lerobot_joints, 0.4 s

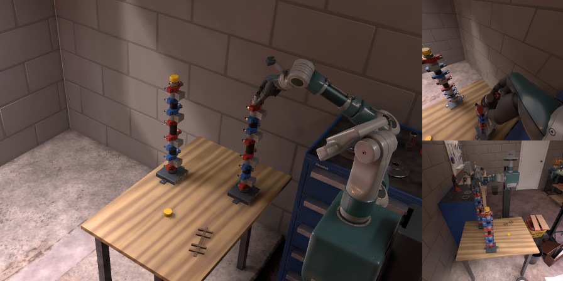R joints 117 81 -88 102 68 -83 85, 543 -435 450, 43 26 -86, 54 -84 1, 20, tips 16 22 124, 15 69 126, 7 45 63, -10 43 56, -22 42 51. Torso joints 647. Base. Camera -70 888 1248, 42 -71 -57, -83 -55 6
{"j1.pos": 117.5, "j2.pos": 80.9, "j3.pos": -88.1, "j4.pos": 102.2, "j5.pos": 67.9, "j6.pos": -83.1, "j7.pos": 85.2, "grip.pos": 21, "thumb_x.pos": 16.2, "thumb_y.pos": 22.2, "thumb_z.pos": 124.2, "index_x.pos": 15.5, "index_y.pos": 69.4, "index_z.pos": 125.8, "middle_x.pos": 6.6, "middle_y.pos": 44.6, "middle_z.pos": 62.6, "ring_x.pos": -10.1, "ring_y.pos": 43.3, "ring_z.pos": 55.8, "little_x.pos": -21.9, "little_y.pos": 41.6, "little_z.pos": 51.4, "t1.pos": 647.1, "forward.pos": 0.0, "left.pos": 0.0, "turn_left.pos": 0.0}

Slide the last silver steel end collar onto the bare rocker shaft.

{"j1.pos": 118.2, "j2.pos": 80.6, "j3.pos": -87.4, "j4.pos": 101.8, "j5.pos": 68.2, "j6.pos": -84.8, "j7.pos": 85.0, "grip.pos": 31, "thumb_x.pos": 16.1, "thumb_y.pos": 12.9, "thumb_z.pos": 124.2, "index_x.pos": 15.5, "index_y.pos": 77.9, "index_z.pos": 125.3, "middle_x.pos": 6.6, "middle_y.pos": 43.6, "middle_z.pos": 66.6, "ring_x.pos": -10.1, "ring_y.pos": 41.3, "ring_z.pos": 59.8, "little_x.pos": -21.9, "little_y.pos": 40.6, "little_z.pos": 53.4, "t1.pos": 647.1, "forward.pos": 0.2, "left.pos": 0.0, "turn_left.pos": 0.0}
